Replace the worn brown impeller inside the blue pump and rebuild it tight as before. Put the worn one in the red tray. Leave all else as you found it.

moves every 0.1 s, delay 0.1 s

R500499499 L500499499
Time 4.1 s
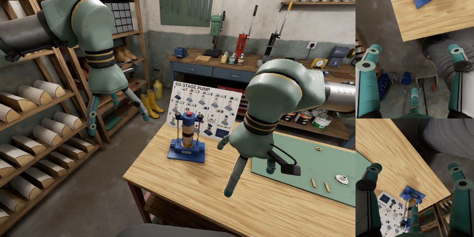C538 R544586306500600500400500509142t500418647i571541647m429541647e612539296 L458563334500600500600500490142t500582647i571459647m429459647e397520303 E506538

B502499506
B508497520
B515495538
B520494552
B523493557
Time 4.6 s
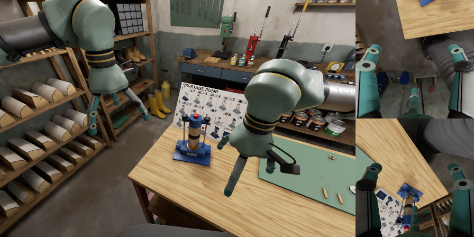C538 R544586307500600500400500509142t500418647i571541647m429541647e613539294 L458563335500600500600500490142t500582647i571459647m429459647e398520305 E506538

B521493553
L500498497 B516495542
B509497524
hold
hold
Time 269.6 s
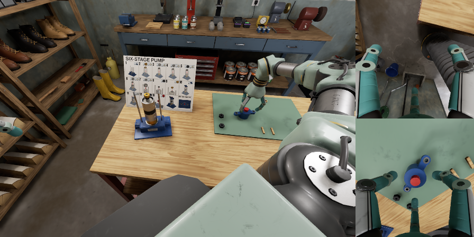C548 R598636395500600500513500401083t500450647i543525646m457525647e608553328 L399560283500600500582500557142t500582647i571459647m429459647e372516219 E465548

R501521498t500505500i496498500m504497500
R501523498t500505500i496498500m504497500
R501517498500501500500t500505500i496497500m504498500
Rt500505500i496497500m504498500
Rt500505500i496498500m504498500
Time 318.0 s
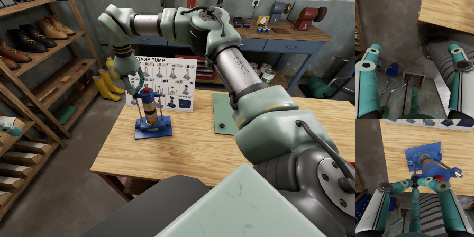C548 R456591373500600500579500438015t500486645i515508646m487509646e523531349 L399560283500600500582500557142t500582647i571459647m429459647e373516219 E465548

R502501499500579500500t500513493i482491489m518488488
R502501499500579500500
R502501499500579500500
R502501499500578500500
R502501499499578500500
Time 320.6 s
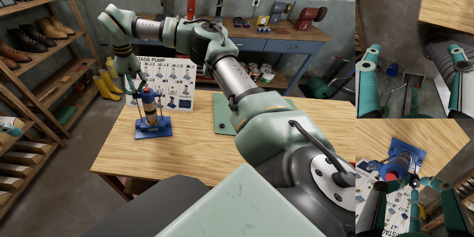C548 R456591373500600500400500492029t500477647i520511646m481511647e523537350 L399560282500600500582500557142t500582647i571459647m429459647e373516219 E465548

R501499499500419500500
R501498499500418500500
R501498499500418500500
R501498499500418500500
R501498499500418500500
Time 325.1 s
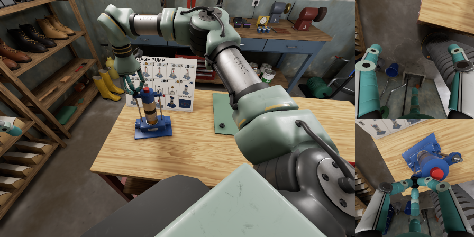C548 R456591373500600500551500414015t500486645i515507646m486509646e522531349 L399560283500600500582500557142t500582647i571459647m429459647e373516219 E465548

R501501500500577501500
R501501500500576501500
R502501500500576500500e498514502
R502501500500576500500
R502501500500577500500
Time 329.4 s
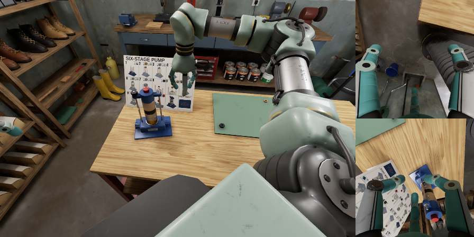C548 R511591374500600500421500439047t500468647i527516646m473516647e574536348 L399560283500600500582500557142t500582647i571459647m429459647e373516219 E465548

R573527499500457500500
R566526499500461500500
R558525499500465500500
R552525499500468499500
R547528499500471499500
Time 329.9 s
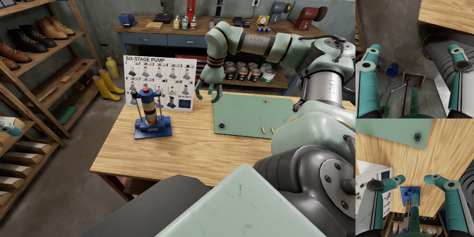C548 R538603374499600500464500407047t500468647i527516646m473516647e596543337 L399560283500600500582500557142t500582647i571459647m429459647e372516219 E465548

R542530499500473499500
R538534499500474500500
R535537499500475500500
R530539498500476500500
R526541498501478500500
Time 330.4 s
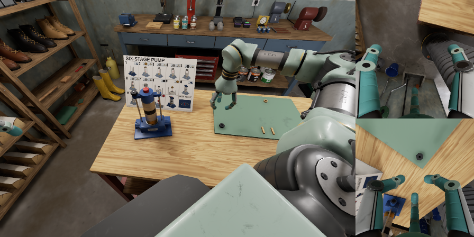C548 R554616375500600500500500400047t500468647i527516646m473516647e606548330 L399560283500600500582500557142t500582647i571459647m429459647e372516219 E465548

R521544498501479500500
R517547499501479500500
R513550499500480500500
R509550499500481500500
R505546498500484500500
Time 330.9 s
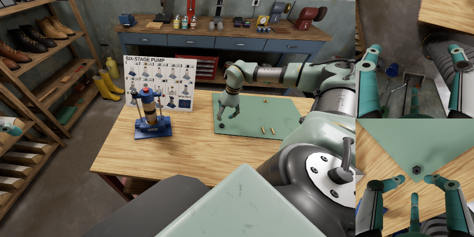C548 R561635375500600500528500404047t500468647i527516646m473516647e609552327 L399560283500600500582500557142t500582647i571459647m429459647e372516219 E465548

R503537498501488500500
R501524498
hold
hold
hold
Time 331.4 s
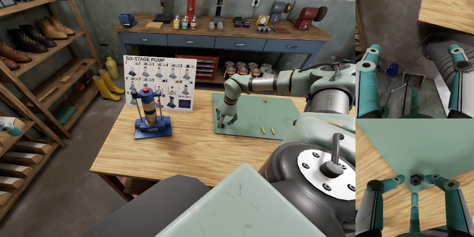C548 R562647375500600500540500409047t500468647i527516646m473516647e606555330 L399560283500600500582500557142t500582647i571459647m429459647e372516219 E465548

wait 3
R499498499
R498497499
hold
hold
R499498498
hold
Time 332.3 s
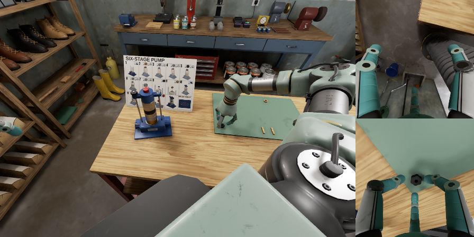C548 R562647375500600500540500409047t500468647i527516646m473516647e606555330 L399560283500600500582500557142t500582647i571459647m429459647e372516219 E465548

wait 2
R502503498500483500500t500505500i496498500m505497500e497497504
R503508498500468500500
R503512499500466500500t500505500i496498500
R502513499500474500500t500505500i496498500m505497500
R501510499500485500500t500505500i496498500m505497500
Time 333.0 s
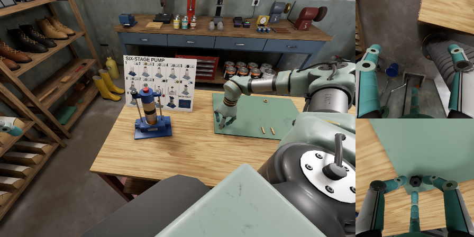C548 R562649375500600500561500421038t500473647i524514646m477513647e605555331 L399560283500600500582500557142t500582647i571459647m429459647e372516219 E465548

Rt500505500i496498500m505497500
Rt500505500i496497500m505497500
Rt500505500i496497500m505497500
Rt500501500i499499500m502499500
Rt500507497i492495496m509495495
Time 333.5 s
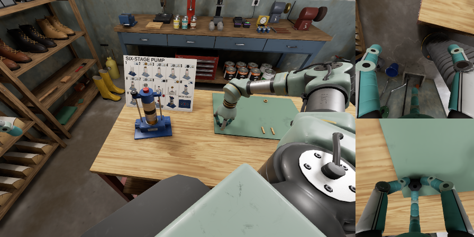C548 R563652375500600500571500429026t500480647i519511647m483510648e604555331 L399560283500600500582500557142t500582647i571459647m429459647e372516219 E465548

Rt500513493i484491491m516491490
Rt500517491i480489488m521488487
R500498499t500516492m519488488
hold
hold
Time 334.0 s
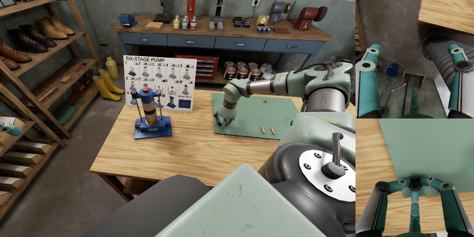C548 R563652375500600500571500429023t500481646i518511646m485510646e604555331 L399560283500600500582500557142t500582647i571459647m429459647e372516219 E465548

R500484499i482489490
R499470499500498500500
R497455499500492500500
R492447498500485500500
R483445498500479500500
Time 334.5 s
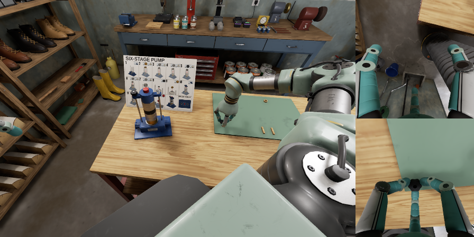C548 R562643375500600500574500432023t500481646i518511646m485510646e606554329 L399560283500600500582500557142t500582647i571459647m429459647e372516219 E465548

R472447499500475500500
R459450500500469500500
R447452500500463500500
R437451500500457500500
R431450500500452500500e455472532
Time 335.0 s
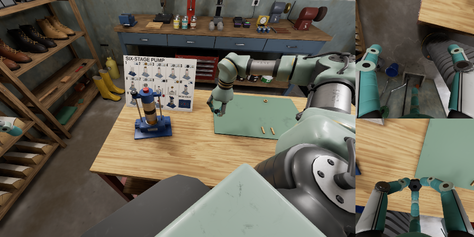C548 R549624375500600500594501466023t500481646i518511646m485510646e604550331 L399560283500600500582500557142t500582647i571459647m429459647e372516219 E465548

R428448500500448500500m518487489e448469533
R428447500500446500500
R428447499500445500500
R427448499500445500500
R427448499500445500500
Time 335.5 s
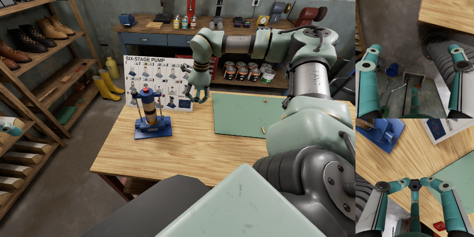C548 R521604376500600500594500535023t500481646i518511646m485509646e586539343 L399560283500600500582500557142t500582647i571459647m429459647e373516219 E465548

R427448499500447500500
R430449499500451500500
R434453499500456500500
R442462499500464501500
R452474499500472501500
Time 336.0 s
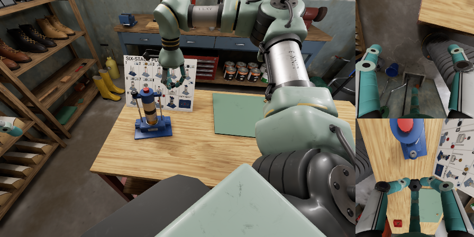C548 R494585376501600500551500586023t500481646i518511646m485510646e561525349 L399560283500600500582500557142t500582647i571459647m429459647e373516219 E465548

R464492499500479501500
R475508499500483500500
R486519499500487500500
R493522499500490500500
R498516499501494501500m517486489
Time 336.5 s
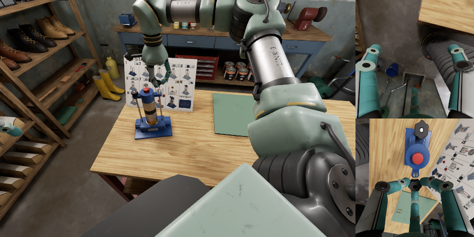C548 R481585376500600499526501597023t500481646i518511646m485510646e547522349 L399560283500600500582500557142t500582647i571459647m429459647e373516219 E465548

hold
R501502499
R501499499500499500500
R501499499
hold
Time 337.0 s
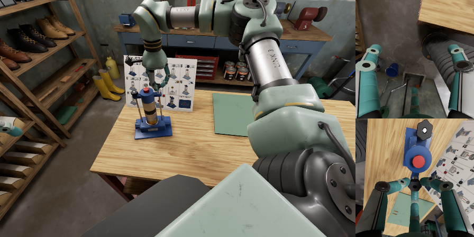C548 R481588376500600500522500598023t500481646i518511646m484509646e547525350 L399560283500600500582500557142t500582647i571459647m429459647e373516219 E465548

hold
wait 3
R502499498
hold
hold
hold
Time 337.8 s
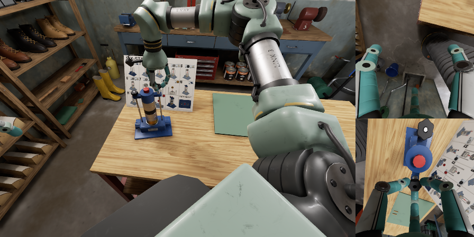C548 R481589376500600500522500598023t500481646i518511646m484509646e547525350 L399560283500600500582500557142t500582647i571459647m429459647e373516219 E465548

hold
R501499500
R502500500
R502503500
R502505499
R501507499
R501506499
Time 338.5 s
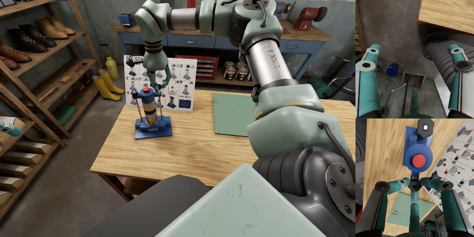C548 R482590376500600500522500598023t500481646i518511646m484509646e547525350 L399560283500600500582500557142t500582647i571459647m429459647e373516219 E465548

R500504499
Ri483488490m518487489
hold
hold
R501499498
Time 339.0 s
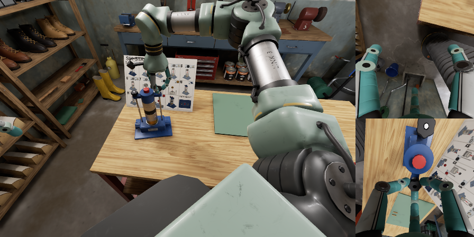C548 R481591376500600500522500598023t500480646i518510646m484509646e547526351 L399560283500600500582500557142t500582647i571459647m429459647e373516219 E465548

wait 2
R501501499
R501503499
R501504499
R501504499500502500500
R501503499500512500500
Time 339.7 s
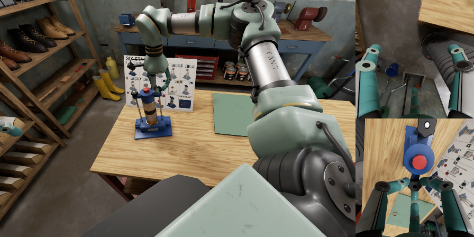C548 R482593376500600500522500598023t500480646i518510646m484509646e548527351 L399560283500600500582500557142t500582647i571459647m429459647e373516219 E465548

R500502498500523500500
R500500498500532500500
R501500499500534500500
R501500499500526500500
hold
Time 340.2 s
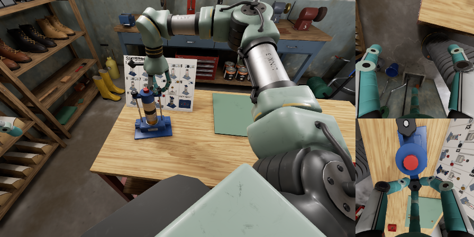C548 R481594376500600499552501585023t500480646i518510646m485509646e547528351 L399560283500600500582500557142t500582647i571459647m429459647e373516219 E465548

R500499499500507500500
hold
Ri482490491m517486489
hold
Rt500512494i486492493m513489492
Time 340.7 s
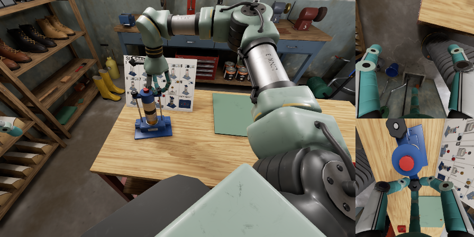C548 R481593376500600499560501580023t500480646i518510646m485509646e548528351 L399560283500600500582500557142t500582647i571459647m429459647e373516219 E465548

R500497499t500504498i495497498m505496498
R500495499t500499500i501500500m500501500
R500492499501500500500t500498500i502501500m499501500
R500490499501497500500t500498500i502501500m498501500
R500491499501481500500
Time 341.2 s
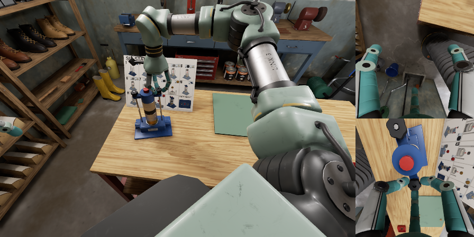C548 R481592376500600499560501580027t500478647i520511646m482510647e548528351 L399560283500600500582500557142t500582647i571459647m429459647e373516219 E465548

R500493498500462500500i500499500m500500499
R501496498500447500500i499499500m500500499
R501497499500439500500i499500500m498501500
R501499499500437500500t500499500i500501500
R501501499500439500500
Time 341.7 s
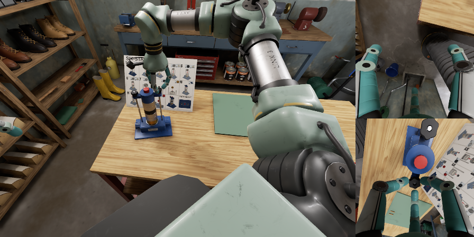C548 R481591376500600500508500600029t500477646i520511646m481511646e547526350 L399560283500600500582500557142t500582647i571459647m429459647e373516219 E465548

R501501499500455500500
Rm499501500
Ri501501501
R500499498500496500500
hold
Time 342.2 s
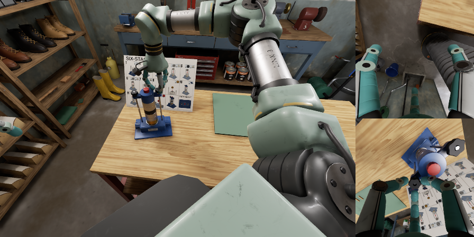C548 R481591376500600500461500592031t500476646i520512646m480512646e547525350 L399560283500600500582500557142t500582647i571459647m429459647e373516219 E465548

hold
R501499499500498500500t500504500i496498500m503498500
R501500499500496500500t500505500i495497500m504498500
Rm504498500
Rt500499500i495497500m504497500
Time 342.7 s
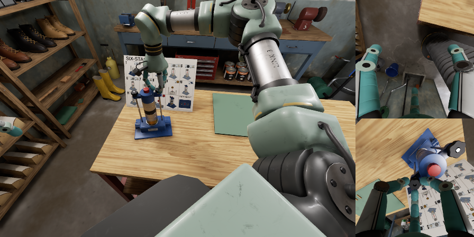C548 R481591376500600500458500591026t500479647i518511647m482511647e547525350 L399560283500600500582500557142t500582647i571459647m429459647e373516219 E465548

R501500499t500503499i495497498m503498499
Rt500510496i488493494m511494495
Rt500516493i481489489m518490490
R501500499500504500500t500517492i480488487m520489488
R501500499500524500500
R501500499500548500500t500513494i484490490m516491491
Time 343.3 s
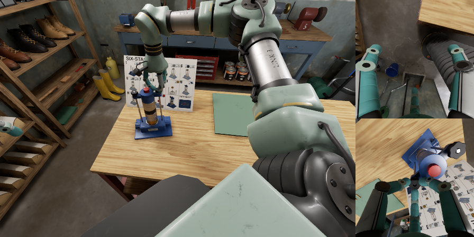C548 R481591376500600500459500591021t500481646i516509646m484509646e547525350 L399560283500600500582500557142t500582647i571459647m429459647e373516219 E465548

R501501499500567500500t500508497i489494495m510494495
R501501499500576500500t500503499i494498498m504496498
R502503498500580500500i495499498
R501503498500581500500t500501500i493499498m504497498
R501503498500582500500t500502499i492498496m505496497
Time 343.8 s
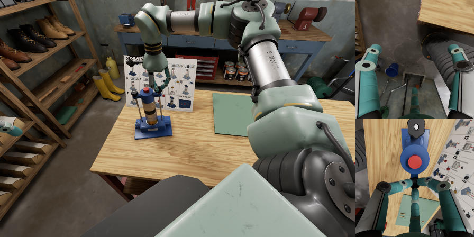C548 R481591377500600500545500589015t500485644i515506645m486509645e547526351 L399560283500600500582500557142t500582647i571459647m429459647e373516219 E465548

R501503498500582500500t500503499i491497496m506495497
R501503498499582500500i490496495m508495496
R501502498499582500500t500504498i489496495m509494495
R501502498499582500500t500505498i488495494m510493495
R500502498500582500500t500506497i487495493m511493494
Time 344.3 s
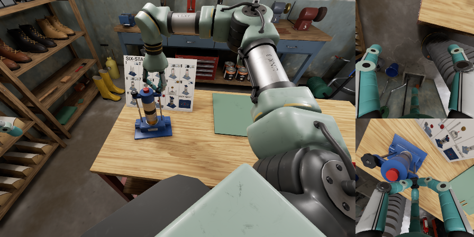C548 R481591377499600500600501501015t500486644i515506645m486509645e548529351 L399560283500600500582500557142t500582647i571459647m429459647e373516219 E465548

R500502498500582500500t500507497i486494493m512492494
R500502498500582500500t500508496i485493492m513492492
R500502498500582500500i484493491m514491492
R500502498500581500500t500509495i483492490m515490491
R500502499500581500500
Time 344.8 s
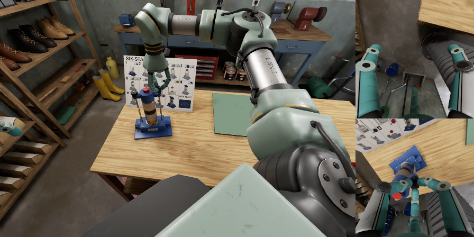C548 R481591376500600500547501412015t500486644i515506645m486509645e548532352 L399560283500600500582500557142t500582647i571459647m429459647e373516219 E465548

R500502499500582500500t500510495i482492490m516490491
R500502499500582500500
R500502499500582500500
R500502500500582500500
R500502500500582500500
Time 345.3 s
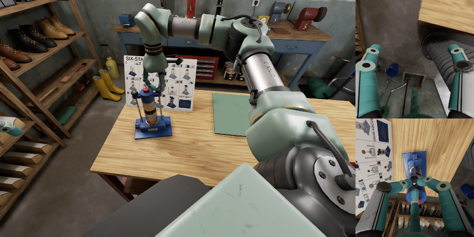C548 R481591376500600500443500418015t500485644i515506645m486509645e548536353 L399560283500600500582500557142t500582647i571459647m429459647e373516219 E465548

R500502500500582500500
R500502500500582500500
R501502500500582500500
R501502500500578500500
R501502499500558500500
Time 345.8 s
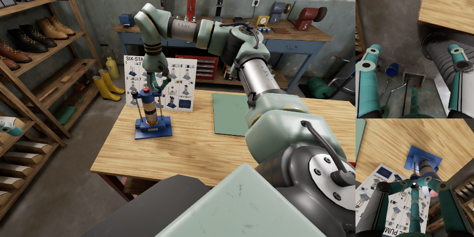C548 R481591376500600500401500513015t500485644i515506645m486509645e548541354 L399560283500600500582500557142t500582647i571459647m429459647e373516219 E465548

hold
R502502499500515500500
hold
hold
hold
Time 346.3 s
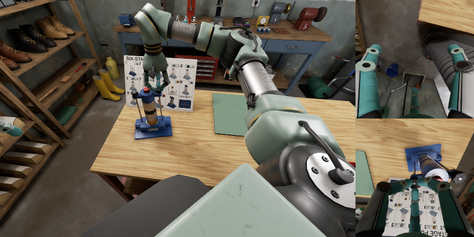C548 R481591376500600500413500550015t500485644i515506645m486509645e547543354 L399560283500600500582500557142t500582647i571459647m429459647e373516219 E465548

R502501499m516490490
R502499499500497500500t500506497i487495493m511493493
R502498499500477500500t500498500i497501498m501499498
R502497499500453500500t500492502i505505501m494503501
R501497500500434500500t500491503i507506502m494503502
R501498499500425500500t500490503m494504502
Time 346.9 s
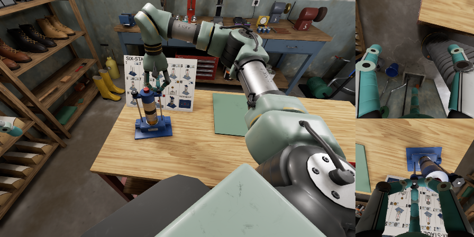C548 R481591376500600500406500533017t500484644i514508645m485509644e548542354 L399560283500600500582500557142t500582647i571459647m429459647e373516219 E465548

R500498499500422500500t500496501i503502501m497502501
R500498498500421500500t500499500
R500498498500421500500t500501500
R501498499500421500500
R501498499500420500500
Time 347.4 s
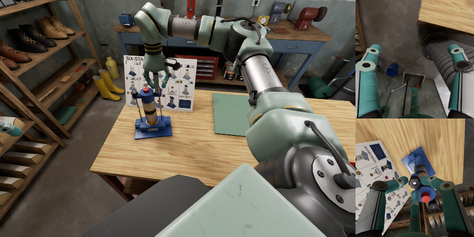C548 R481591376500600500423500436032t500476647i520512647m480512647e548537353 L399560283500600500582500557142t500582647i571459647m429459647e373516219 E465548

R501498499500420500500
R501499499500420500500
R501499499500421500500
R501499499500421500500
R500499499500420500500
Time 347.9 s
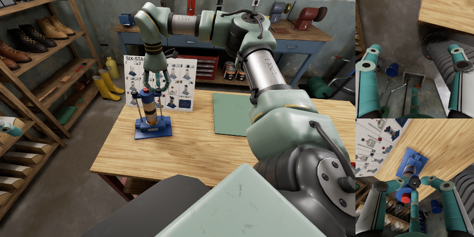C548 R481591376500600500520500402031t500476647i520512647m480512647e548533352 L399560283500600500582500557142t500582647i571459647m429459647e373516219 E465548

R500498499500420500500
R501498499500420500500
R501498499500421501500
R501499498500421501500
R501499498500420500500
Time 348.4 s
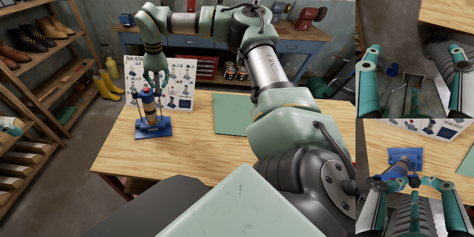C548 R481590376500600500596500471031t500476647i520512647m480512647e548529351 L399560283500600500582500557142t500582647i571459647m429459647e373516219 E465548

R501499499500420500500
R501498499500420500500
R500499499500420500500
R500499499500420500500
R500499499500420500500
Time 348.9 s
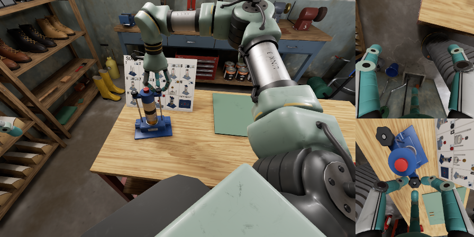C548 R481591376500600500571500570031t500476647i520512647m480512647e547526351 L399560283500600500582500557142t500582647i571459647m429459647e373516219 E465548

R501499499500421500500
R501501498500425500500
R501501498500444500500
hold
R501499499
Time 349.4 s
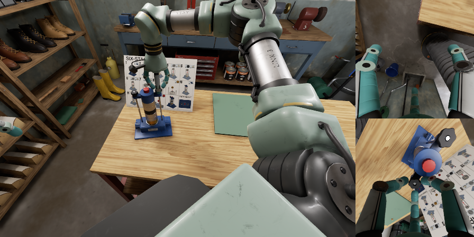C548 R481591376500600500478500597031t500476647i520512647m480512647e547525350 L399560283500600500582500557142t500582647i571459647m429459647e373516219 E465548

R501498499500495500500
hold
hold
hold
R501500499t500505500i496498500m503498500
R501501499t500506500i495497500m504497500
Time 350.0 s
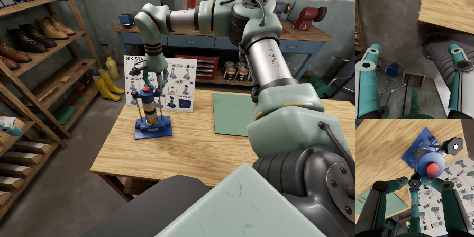C548 R481591376500600500465500594031t500476647i520512647m480512647e547524350 L399560283500600500582500557142t500582647i571459647m429459647e373516219 E465548

Rt500506500m504497500
Rt500501500i499500500m504497500
Rt500505498i495497498m504498498
R501501500500504500500t500511495i488492494m511494494
R500501499500524500500t500517492i480488489m518490489
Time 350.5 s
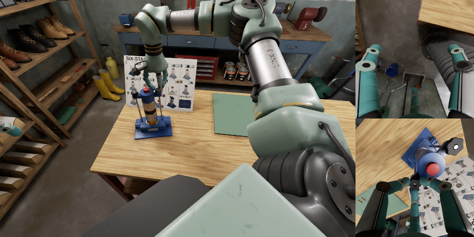C548 R481591376500600500466500594024t500480647i518511647m483510647e547525350 L399560283500600500582500557142t500582647i571459647m429459647e373516219 E465548

R501500499500547500500t500511495i486492493m512493494
R501501499500566500500t500506498i493497497m505497498
R501502499500575500500i495498497m504497498
R501502499500579500500t500503499i493497497m505496498
R501502499500580500500i492497496m507496497
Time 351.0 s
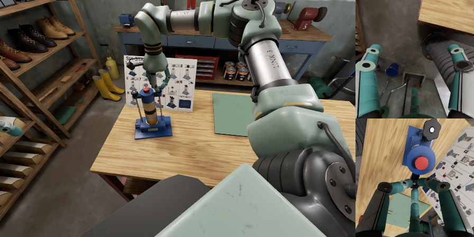C548 R481591376500600500523500597015t500486645i514507646m486509645e547526351 L399560283500600500582500557142t500582647i571459647m429459647e373516219 E465548

R501502499500580500500t500504498i491496496m508495496
R501502499500581500500t500505498i490495495m509494496
R501502498500581500500t500506497i489495494m510494495
R501502498500581500500t500507496i488494493m511493494
R501502498500580500500t500508496i487493493m512493494
